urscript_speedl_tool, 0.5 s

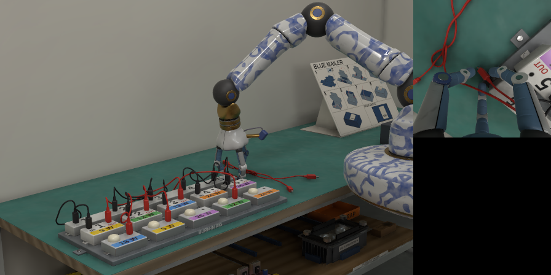R 77 564 1825, 12 98 16, -58 20 -79, 30, tips 0 -23 146, 20 11 146, -19 11 146. Base. Camera 599, 0 24 97, 100 2 0

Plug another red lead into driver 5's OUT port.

speedl(in_tool([0.002, 0.000, 0.015, 0.00, 0.00, 0.00]), a=5)
rq_move(217)
set_thumb([0.000, 0.010, 0.000])
set_index([-0.008, -0.004, 0.000])
set_middle([0.008, -0.004, 0.000])
set_base([0.000, 0.000, 0.000])
